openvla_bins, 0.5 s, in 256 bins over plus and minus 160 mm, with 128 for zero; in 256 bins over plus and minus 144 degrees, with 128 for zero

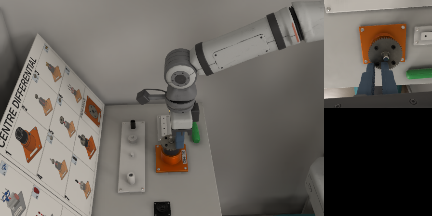R 44 84 995, 2 76 65, -6 -65 76, 10. Base. Camera 794, -2 -76 -65

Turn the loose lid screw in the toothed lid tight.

128 128 129 128 123 124 24 128 128 128
